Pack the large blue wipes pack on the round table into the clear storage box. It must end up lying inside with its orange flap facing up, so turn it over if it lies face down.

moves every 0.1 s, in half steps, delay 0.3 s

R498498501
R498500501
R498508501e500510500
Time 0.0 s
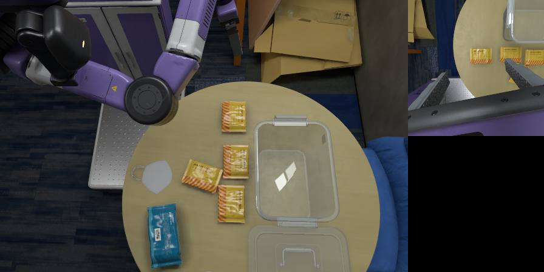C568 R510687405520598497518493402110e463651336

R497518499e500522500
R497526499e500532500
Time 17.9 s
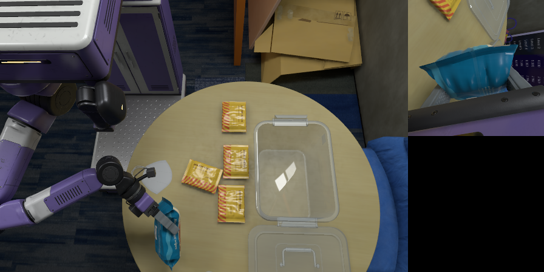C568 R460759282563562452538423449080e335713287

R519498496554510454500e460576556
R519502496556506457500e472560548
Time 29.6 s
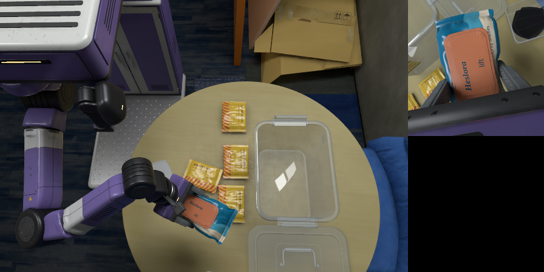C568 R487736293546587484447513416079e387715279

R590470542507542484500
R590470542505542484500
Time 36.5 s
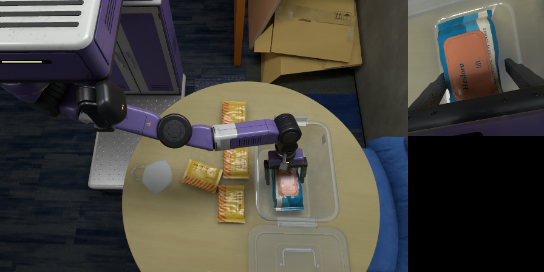C568 R556791326510592463401510497110e464719347

R498416501
R500404500499500498500
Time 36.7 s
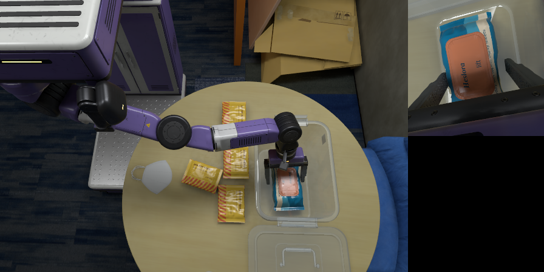C568 R557786326510592463401510497110e464717345

R498398501498500497500
R500394500497500486500e491478459
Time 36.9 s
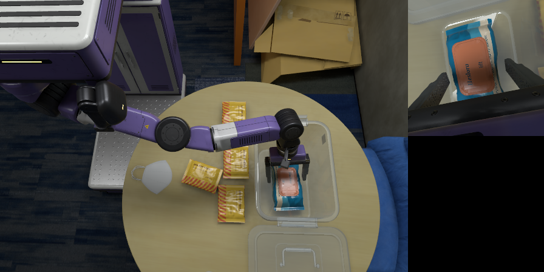C568 R557778326510592463401510497110e464713343

R503394498494500476500
R505394497492500465500
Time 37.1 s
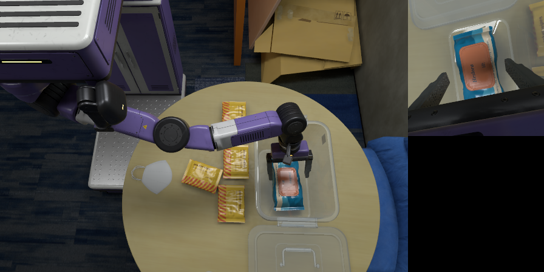C568 R557768326511592463401511497110e464709340

R506392499491500459500e464486428
R497400495490498462500e463490434
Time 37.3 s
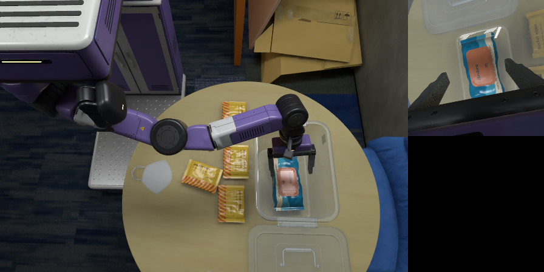C568 R557757326517590461402518497110e462708334

R485410490490496466500
R466428480493492479500
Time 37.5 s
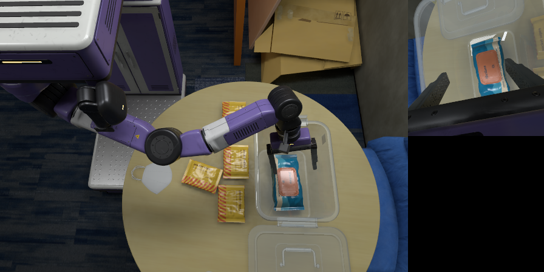C568 R558745325530586458405531496110e458706326

R446444473495488491500
R435462470496486500500
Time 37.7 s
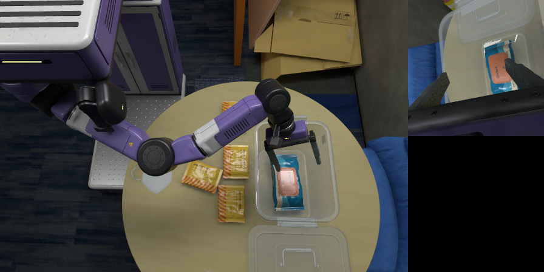C568 R557735325542579455410544493110e454706319

R436478472495486507500e448474440
R450488480498490508500e458466453
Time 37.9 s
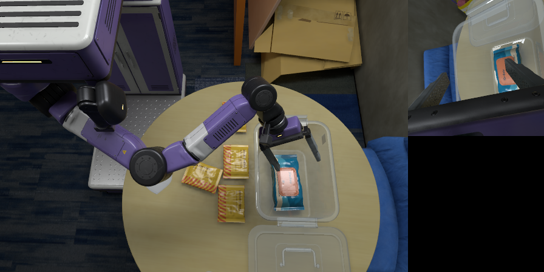C568 R553727322549575455414550489110e448706312

R467492486499494507500e473476472
R484496495500496504500e490490490
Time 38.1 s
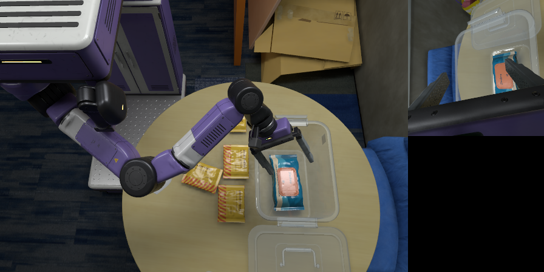C568 R546724319551574456415549483110e443704305

Re495496496
hold
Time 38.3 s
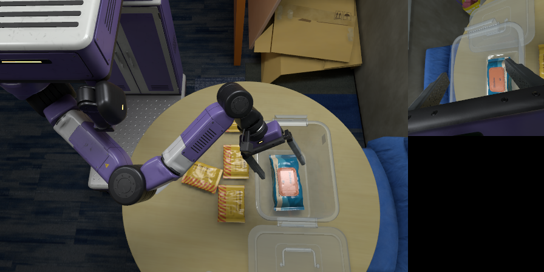C568 R541723317551575457414547480110e440701302

hold
R498494501
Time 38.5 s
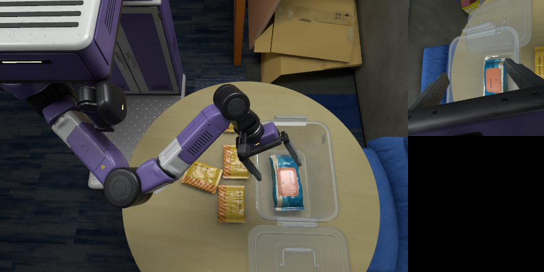C568 R540723317550575458414546479110e439701301

hold
hold
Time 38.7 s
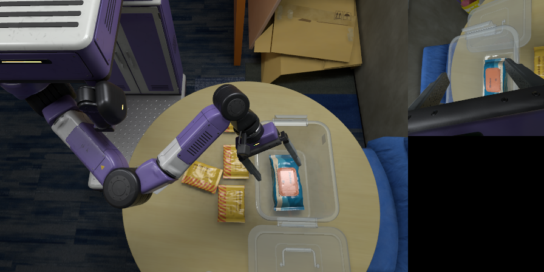C568 R540723316550576458414546479110e439701301

hold
hold
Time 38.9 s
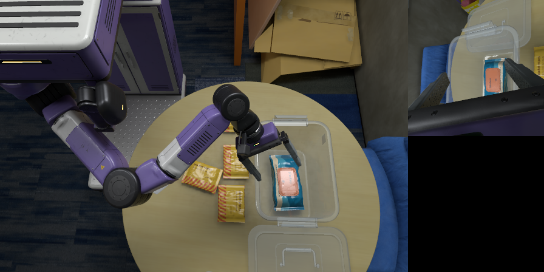C568 R540723316550576458414546479110e439701301

hold
hold
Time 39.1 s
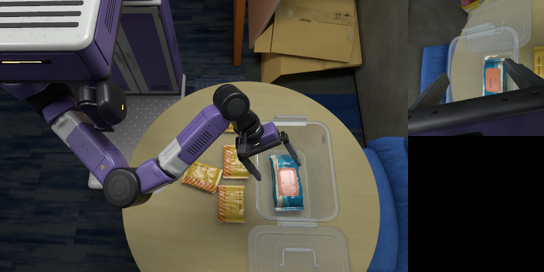C568 R540723316550576458413546479110e439701301

hold
hold
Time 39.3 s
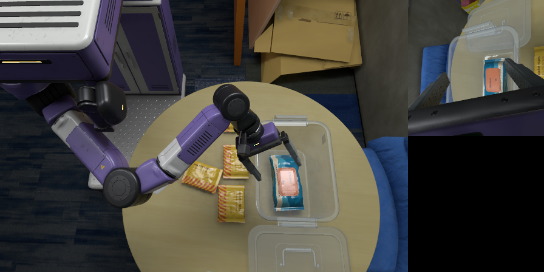C568 R540723316550576458413546479110e439701301

hold
hold
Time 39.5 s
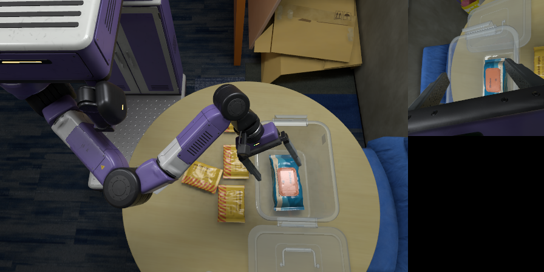C568 R540723316550576458413546479110e439701301

done
